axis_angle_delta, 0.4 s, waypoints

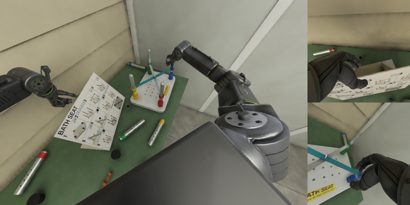R 614 -449 247, 2 -6 -100, 99 -17 3, 37, tips 13 14 105, 20 64 106, 5 64 105, -9 34 55, -18 33 50. L 606 180 277, 13 -57 -81, -26 -81 53, 40, tips 13 -13 104, 20 -65 105, 5 -66 105, -8 -33 56, -18 -33 52. Base. Camera 117 -36 710, 49 -28 -82, -49 -87 0

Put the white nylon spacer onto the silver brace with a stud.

right position: 0.0 0.0 0.0; gripper: 3.7; thumb: 0.0 0.0 0.0; index: 0.0 0.0 -0.1; middle: 0.0 0.0 0.0; ring: 0.0 0.0 -0.1; little: 0.0 0.0 0.0
left position: -0.3 1.5 2.1; rotation: -0.02 0.98 -0.19 0.1; thumb: 0.0 0.0 0.0; index: 0.0 0.0 0.0; middle: 0.0 0.1 0.0; ring: 0.0 0.0 -0.1; little: 0.0 0.0 -0.1
base: 0.0 0.0 0.0
